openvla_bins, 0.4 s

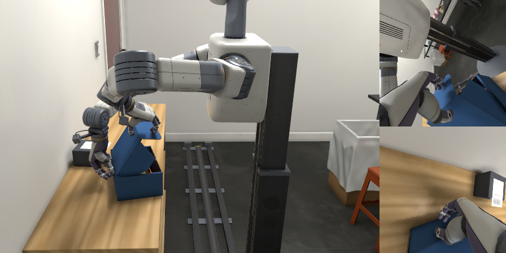R -298 175 1394, 54 83 10, -66 35 66, 19, tips 16 30 124, 24 64 125, 6 65 125, -10 40 66, -22 39 59. L -167 19 1338, -14 66 74, -94 14 -30, 59, tips 15 -10 124, 23 -84 125, 6 -83 126, -10 -40 66, -21 -39 59. Base. Camera 730, 1 -94 -35

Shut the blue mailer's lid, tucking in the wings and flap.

128 128 128 128 128 128 56 128 128 128 128 128 128 128 128 128 128 128 128 128 128 128 127 144 136 137 138 185 156 128 128 128 128 128 128 128 128 128 128 128 128 128 128 128 128 128 128
